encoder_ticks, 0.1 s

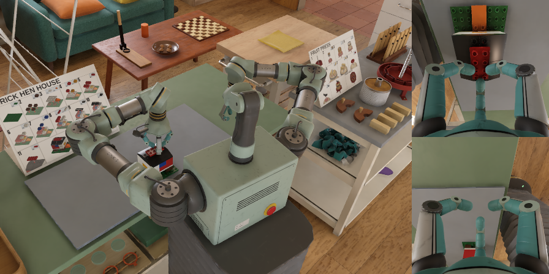R joints 103 60 -99 113 -118 109 40, 443 -318 951, 0 0 -100, -93 38 0, 31, tips 0 -24 132, 20 12 133, -20 12 133. L joints 90 19 -82 109 -131 123 84, 432 38 954, 1 3 -100, 80 60 2, 22, tips 0 19 132, 17 -9 132, -17 -9 132. Torso joints 322. Base. Camera -549 553 1965, 61 -46 -65, -56 -83 6
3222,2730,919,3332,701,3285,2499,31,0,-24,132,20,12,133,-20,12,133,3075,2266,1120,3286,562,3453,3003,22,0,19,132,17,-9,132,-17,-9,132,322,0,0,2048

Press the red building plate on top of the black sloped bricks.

3222,2730,919,3332,701,3285,2499,31,0,-23,132,21,12,133,-20,12,132,3072,2266,1118,3286,560,3450,3004,8,0,10,127,4,-1,122,-3,-3,123,322,0,0,2048
